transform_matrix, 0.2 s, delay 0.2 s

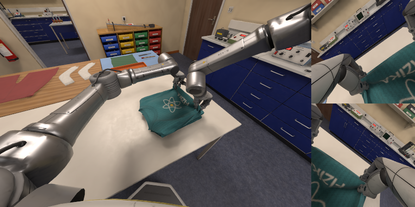R 584 -206 918, 0 0 -100, 53 -85 0, 2, tips 16 35 135, 25 52 135, 6 55 136, -12 53 132. L 764 -93 917, 0 0 -100, -54 84 0, 3, tips 16 -34 135, 25 -52 135, 7 -55 137, -11 -52 132. Base. Head 6 46. Camera 137 7 1380, 69 7 -72, 10 -100 0
right matrix: 0.845 0.534 0.000 0.584 0.534 -0.845 0.002 -0.206 0.001 -0.002 -1.000 0.918; gripper: 0.002; thumb: 0.016 0.035 0.135; index: 0.025 0.052 0.135; middle: 0.006 0.055 0.136; ring: -0.012 0.053 0.132
left matrix: -0.845 -0.535 0.002 0.764 -0.535 0.845 0.003 -0.093 -0.004 0.001 -1.000 0.917; gripper: 0.003; thumb: 0.016 -0.034 0.135; index: 0.025 -0.052 0.135; middle: 0.007 -0.055 0.137; ring: -0.011 -0.052 0.132
base: 0.000 0.000 0.000
head: 0.098 0.800

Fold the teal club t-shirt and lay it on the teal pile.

right matrix: 0.844 0.536 -0.001 0.586 0.536 -0.844 0.002 -0.205 0.001 -0.002 -1.000 0.918; gripper: 0.000; thumb: 0.023 0.084 0.110; index: 0.017 0.026 0.121; middle: 0.005 0.039 0.127; ring: -0.011 0.051 0.132
left matrix: -0.844 -0.536 0.002 0.764 -0.536 0.844 0.002 -0.092 -0.003 0.001 -1.000 0.917; gripper: 0.000; thumb: 0.023 -0.084 0.109; index: 0.017 -0.027 0.121; middle: 0.004 -0.037 0.127; ring: -0.011 -0.051 0.132
